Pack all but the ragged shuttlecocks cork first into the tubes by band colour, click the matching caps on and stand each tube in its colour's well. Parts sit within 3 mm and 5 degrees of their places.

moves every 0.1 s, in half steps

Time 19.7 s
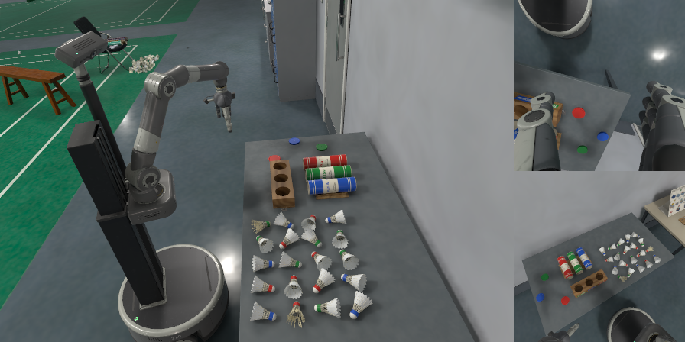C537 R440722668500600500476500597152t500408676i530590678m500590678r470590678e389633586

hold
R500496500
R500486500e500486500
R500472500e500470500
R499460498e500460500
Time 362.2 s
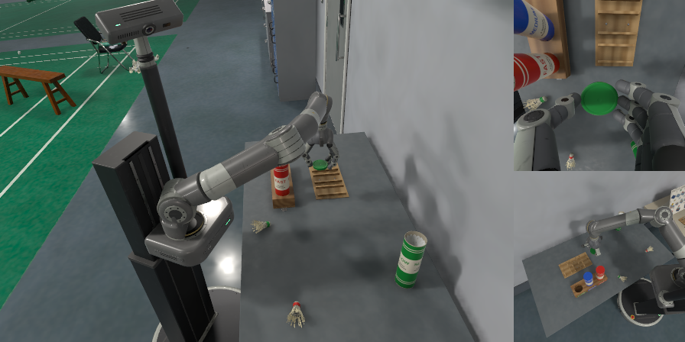C537 R551725557503600500600497497064t500456676i530536677m500543678r470538677e509642467

R544486413500494500500
R546484408500494500500
R549482409500494500500
R550482406500494500500
R549480404500494500500
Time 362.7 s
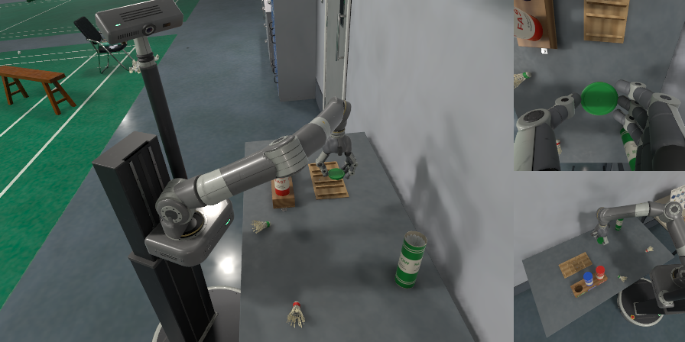C537 R564720532503600501600497503064t500456676i530536677m500543678r470538677e508641449

R548480407499494503500
R550482406498494501500
R550482406500494500500e496512451
R547480405500494500500e495514455
R547482405498494501500e494512464
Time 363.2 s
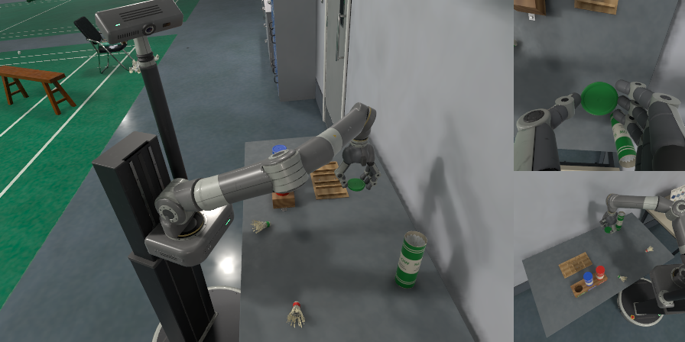C537 R578715506503600501600497509064t500456676i530536677m500543678r470538677e506643435

R549482409498494501500
R549482409500494500500
R549484404499494498500
R549484404499494498500
R550486406498494501500
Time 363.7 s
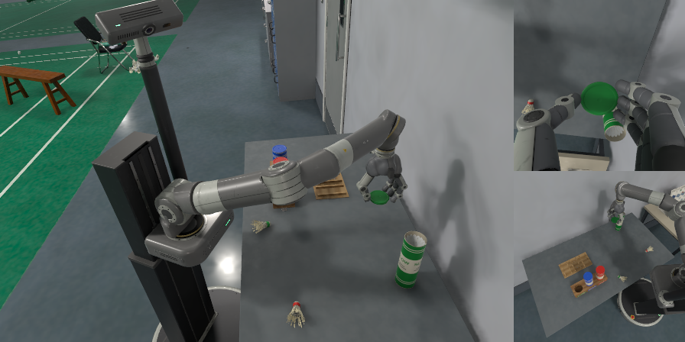C537 R592710480503600502599497515064t500456676i530536677m500543678r470538677e505647428

R548488407498494501500
R548490407499494498500
R548492407499496498500
R549500409497496499500
R547508416497494499500
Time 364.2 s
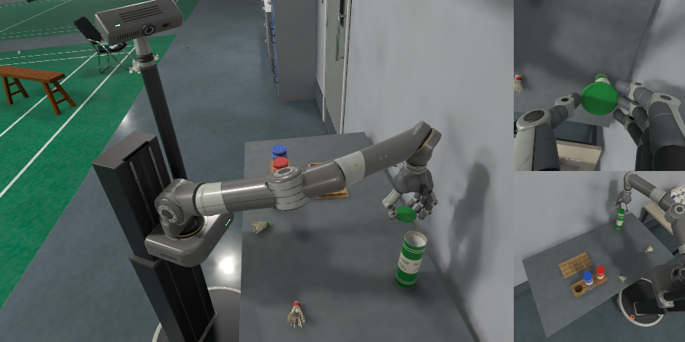C537 R605708454502600502598498520064t500456676i530536677m500543678r470538677e509653430

R532524440499494498500
R518540466
R509534484497498499500
R504518494
R502504499
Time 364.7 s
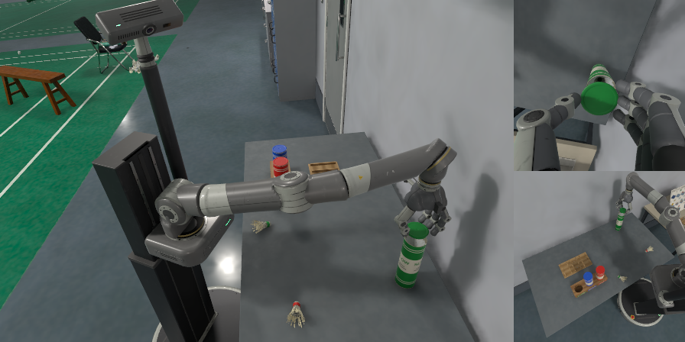C537 R610715444502600502597498524064t500456676i530536677m500543678r470538677e512660434

hold
R500500500499500498500
hold
hold
hold
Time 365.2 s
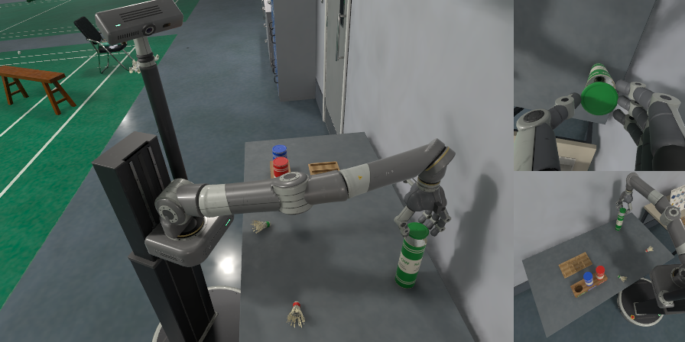C537 R610716444503600501597497524064t500456676i530536677m500543678r470538677e511660433

hold
hold
R501498502
hold
hold
hold
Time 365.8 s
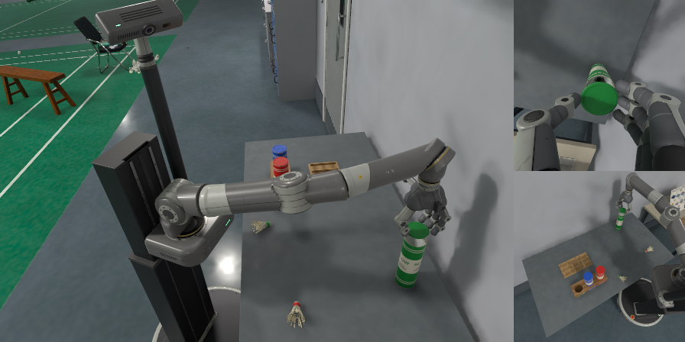C537 R611715445503600501597497524064t500456676i530536677m500543678r470538677e511660433

R503516501
R506530504
R504536505501500502500
R500530500
R499520498
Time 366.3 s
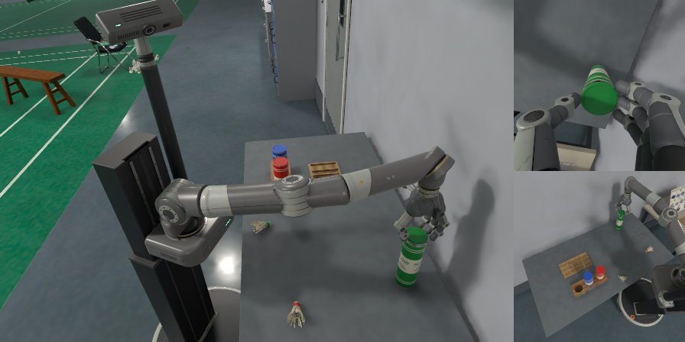C537 R611723445502600501597498524064t500456676i530536677m500543678r470538677e512663434

R500512500
R500510500
R500510500
R499512498
R500516500
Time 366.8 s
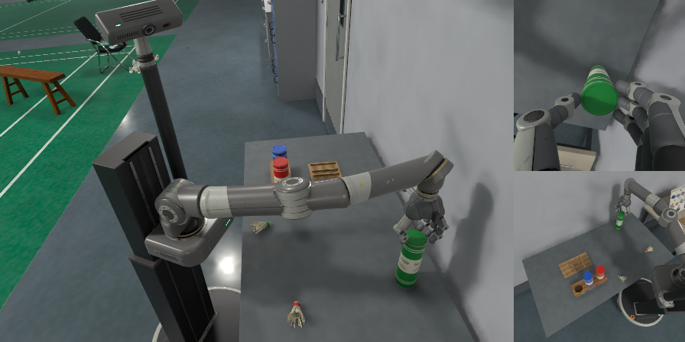C537 R611726445502600501597498524064t500456676i530536677m500543678r470538677e512664432

hold
R500504500
hold
Rt500504500
Rt500507500i500499500m500490499r500498500
Rt500514498i500495499m500487498r500494499
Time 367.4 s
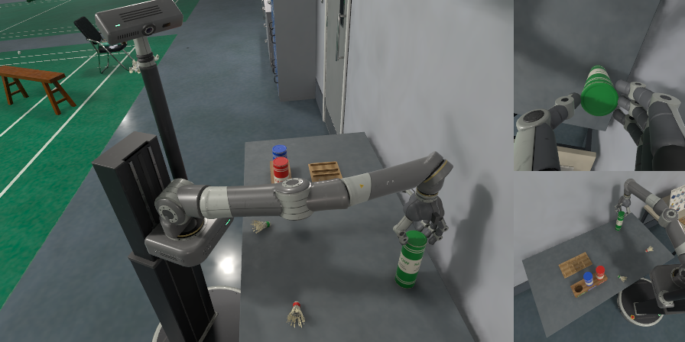C537 R611727445502600502597498524064t500456676i530536677m500543678r470538677e512665432

Rt500523495i500490498m500482497r500490498
Rt500525494i500490498m500480496r500490498
Rt500525494i500491498m500478496
R501510502
R500516500
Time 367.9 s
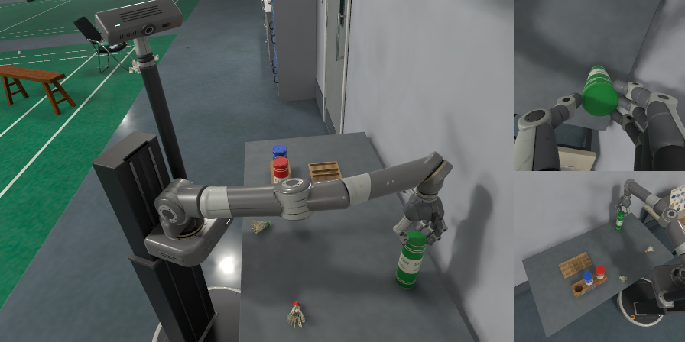C537 R611727445502600501597497524062t500458675i530531677m500543678r470533677e512665432

R500520500i500493499
R501524502
Rt500525494m500480497
R503522501
R503512501
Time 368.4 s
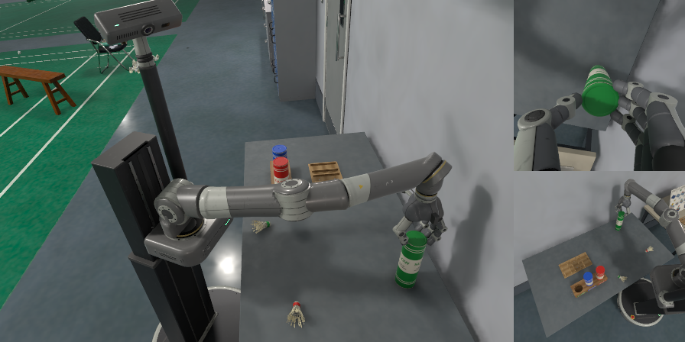C537 R611727445503600501597497524062t500458675i530531677m500544678r470533677e512665431

R503502501
R501500502
hold
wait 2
Rt500512498i500496499m500489499r500496500
Rt500499500i500499500m500499500r500499500
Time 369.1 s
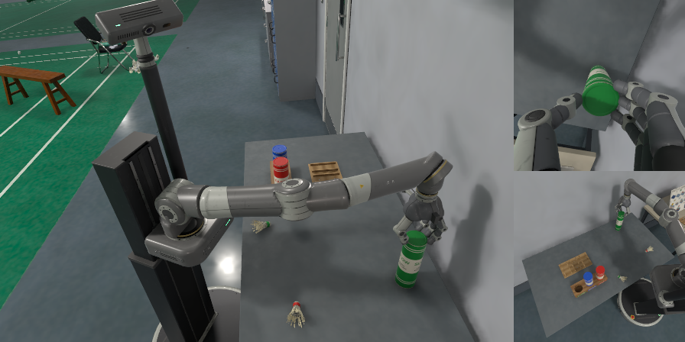C537 R611727445502600502597497524063t500458675i530532677m500544679r470534677e512665431

Rt500499500i500502500m500501500r500501500
Rt500498500i500503500m500503500r500503500
Rt500497500i500504500m500504500r500504500
Rt500493500i500513500m500508500r500512500
Rt500491500i500514500r500513500
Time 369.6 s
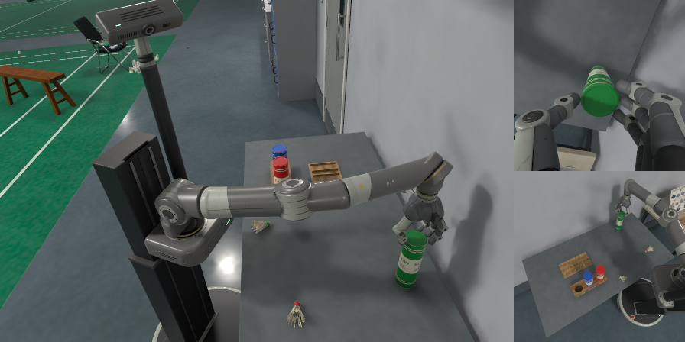C537 R611727445502600502597498524075t500453676i530540677m500551679r470541677e512665432

Rt500494501m500503500r500510501
Rt500498501i500506501m500497500
hold
hold
hold
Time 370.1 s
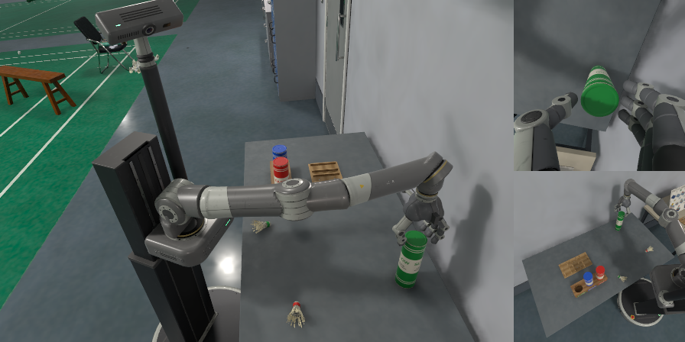C537 R611727445502600502597498524077t500449676i530549678m500549679r470548678e512665432

R502510499
R501528497
R501532497
R501516497
hold
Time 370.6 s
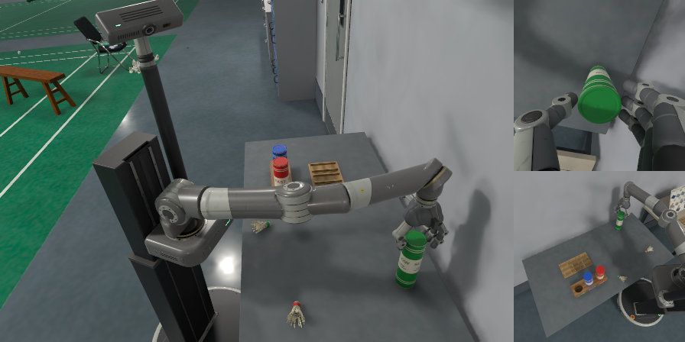C537 R612732445502600502597498524077t500449676i530549678m500549679r470548678e512667431

hold
R500500500t500505500i500495500m500495500r500495500
hold
Ri500495500m500495500r500495500
Rt500505500i500495500m500495500r500495500
